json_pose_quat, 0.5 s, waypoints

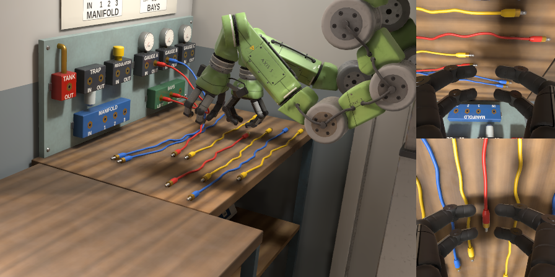R 426 -100 48, 0 0 -100, 100 0 0, 23, tips 19 -19 131, 18 19 131, -18 19 131, -18 -19 131. L 432 201 138, 31 0 -95, 0 100 0, 23, tips 19 19 131, 18 -19 131, -18 -20 131, -18 20 131. Base. Camera -218 1524 589, 40 -86 -32, -89 -45 9
{"right": {"position": [0.426, -0.100, 0.048], "rotation": [0.002, 0.706, 0.709, -0.001], "gripper": 0.023, "thumb": [0.019, -0.019, 0.131], "index": [0.018, 0.019, 0.131], "middle": [-0.018, 0.019, 0.131], "ring": [-0.018, -0.019, 0.131]}, "left": {"position": [0.432, 0.201, 0.138], "rotation": [0.158, 0.001, 0.987, -0.001], "gripper": 0.023, "thumb": [0.019, 0.019, 0.131], "index": [0.018, -0.019, 0.131], "middle": [-0.018, -0.020, 0.131], "ring": [-0.018, 0.020, 0.131]}, "base": [0.000, 0.000, 0.000]}

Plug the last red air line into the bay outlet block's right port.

{"right": {"position": [0.429, -0.100, -0.003], "rotation": [-0.002, 0.707, 0.707, 0.001], "gripper": 0.022, "middle": [-0.018, 0.020, 0.131]}, "left": {"thumb": [0.018, 0.020, 0.131], "index": [0.018, -0.020, 0.131]}}
